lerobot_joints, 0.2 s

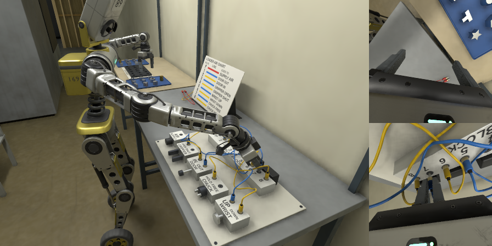R joints 74 52 -79 36 95 -46 -17, 632 -552 962, 59 -4 -81, 8 100 0, 11. L joints 106 106 -93 125 94 -103 -21, 260 440 1066, 0 0 -100, 64 77 0, 110. Torso joints 475. Base. Camera 261 -1129 1491, 15 86 -49, 99 -17 0
{"right_j1.pos": 74.0, "right_j2.pos": 51.9, "right_j3.pos": -78.9, "right_j4.pos": 36.2, "right_j5.pos": 95.2, "right_j6.pos": -46.1, "right_j7.pos": -16.5, "right_grip.pos": 10, "left_j1.pos": 106.0, "left_j2.pos": 106.2, "left_j3.pos": -92.8, "left_j4.pos": 124.9, "left_j5.pos": 93.6, "left_j6.pos": -102.8, "left_j7.pos": -20.6, "left_grip.pos": 100, "t1.pos": 474.6, "forward.pos": 0.0, "left.pos": 0.0, "turn_left.pos": 0.0}

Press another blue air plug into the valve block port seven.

{"right_j1.pos": 72.8, "right_j2.pos": 50.5, "right_j3.pos": -78.0, "right_j4.pos": 33.7, "right_j5.pos": 96.1, "right_j6.pos": -45.4, "right_j7.pos": -18.4, "right_grip.pos": 0, "left_j1.pos": 106.0, "left_j2.pos": 106.1, "left_j3.pos": -92.8, "left_j4.pos": 124.9, "left_j5.pos": 93.6, "left_j6.pos": -102.9, "left_j7.pos": -20.5, "left_grip.pos": 100, "t1.pos": 474.7, "forward.pos": 0.0, "left.pos": 0.0, "turn_left.pos": 0.0}
